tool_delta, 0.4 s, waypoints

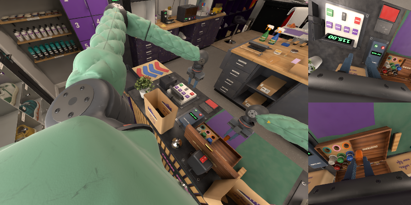R 450 667 277, -28 94 -19, 55 0 -84, 21. L 277 560 636, 0 100 0, 57 0 -82, 40. Base. Head 55 50. Camera 1692, 0 77 64, 100 1 0

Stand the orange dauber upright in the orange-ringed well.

R513447543500500500497 L500500500 B500500500
